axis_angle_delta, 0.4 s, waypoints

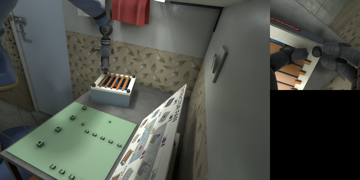R 619 -487 112, -2 -1 -100, 48 87 -2, 25, tips 0 -25 159, 15 23 160, -15 23 160. Base. Camera 143 -1279 521, 60 62 -50, 76 -65 11

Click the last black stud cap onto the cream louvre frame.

position: 0.0 0.0 0.7; gripper: 2.6; thumb: 0.0 0.0 0.0; index: 0.0 0.0 0.0; middle: 0.0 0.1 0.0
base: 0.0 0.0 0.0
